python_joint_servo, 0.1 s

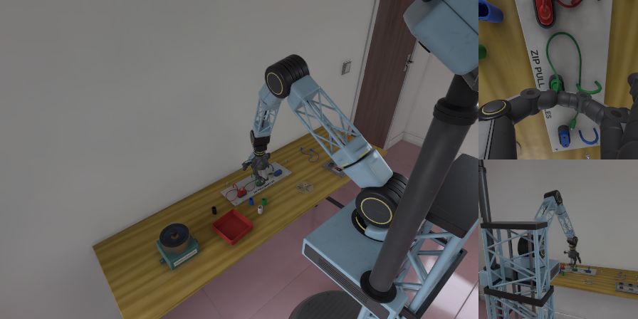R joints -6 49 -15 105 25 26 -15, 725 -62 60, 6 -2 -100, 98 -18 6, 0, tips 0 -13 157, 30 108 169, 0 8 159, -30 109 169. Torso joints 586. Base. Camera -171 717 1051, 65 -48 -59, -62 -79 -5
arm.servo_j([-0.111, 0.862, -0.261, 1.824, 0.436, 0.446, -0.269])
arm.gripper.move(0.000)
arm.move_thumb(0.000, -0.013, 0.157)
arm.move_index(0.030, 0.108, 0.169)
arm.move_middle(0.000, 0.008, 0.159)
arm.move_ring(-0.030, 0.109, 0.169)
torso.move(0.586)
base.move(0.000, 0.000, 0.000)

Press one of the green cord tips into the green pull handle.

arm.gripper.move(0.016)
arm.move_thumb(0.000, -0.021, 0.158)
arm.move_index(0.030, 0.124, 0.157)
arm.move_middle(0.000, 0.019, 0.160)
arm.move_ring(-0.030, 0.124, 0.158)
